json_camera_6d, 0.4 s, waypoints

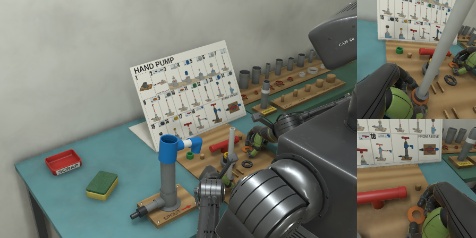R 235 110 1520, -47 75 46, 0 -53 85, 19, tips 17 23 106, 17 69 107, 6 44 72, -10 40 64, -21 39 58. L 151 191 1360, 61 31 73, 59 43 -68, 19, tips 16 -23 124, 15 -69 125, 7 -44 65, -10 -42 58, -22 -41 52. Base. Camera 902, 0 -85 -53
{"right": {"position": [0.235, 0.110, 1.520], "rotation": [-0.884, -0.395, -0.249, -0.004, -0.527, 0.850], "gripper": 0.019, "thumb": [0.017, 0.023, 0.106], "index": [0.017, 0.069, 0.107], "middle": [0.006, 0.044, 0.072], "ring": [-0.010, 0.040, 0.064], "little": [-0.021, 0.039, 0.058]}, "left": {"position": [0.151, 0.191, 1.360], "rotation": [0.527, -0.846, -0.083, 0.591, 0.435, -0.680], "gripper": 0.019, "thumb": [0.016, -0.023, 0.124], "index": [0.015, -0.069, 0.125], "middle": [0.007, -0.044, 0.065], "ring": [-0.010, -0.042, 0.058], "little": [-0.022, -0.041, 0.052]}, "base": [0.000, 0.000, 0.000]}

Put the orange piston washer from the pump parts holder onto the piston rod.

{"right": {"position": [0.231, 0.085, 1.492], "rotation": [-0.882, -0.364, -0.298, -0.070, -0.524, 0.849], "gripper": 0.004, "thumb": [0.017, 0.026, 0.106], "index": [0.018, 0.065, 0.107], "middle": [0.006, 0.044, 0.067], "ring": [-0.010, 0.041, 0.060], "little": [-0.021, 0.039, 0.054]}, "left": {"position": [0.151, 0.192, 1.361], "rotation": [0.527, -0.846, -0.081, 0.591, 0.433, -0.681], "gripper": 0.004, "thumb": [0.016, -0.030, 0.123], "index": [0.016, -0.063, 0.124], "middle": [0.007, -0.045, 0.065], "ring": [-0.011, -0.042, 0.058], "little": [-0.021, -0.041, 0.052]}, "base": [0.000, 0.000, 0.000]}
